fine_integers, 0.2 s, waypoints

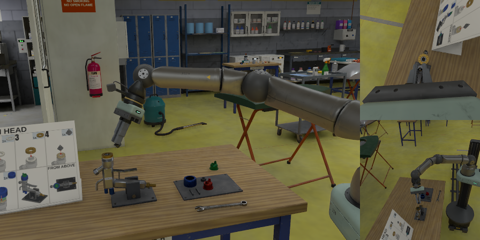R 747 -232 1063, 40 31 -86, 60 -80 -1, 11. Base. Camera 490 719 1383, 5 -96 -26, -100 -5 -2
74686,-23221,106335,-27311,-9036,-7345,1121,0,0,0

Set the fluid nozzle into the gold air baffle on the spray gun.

77619,-22366,106634,-26828,-10097,-7269,0,3,1,-1
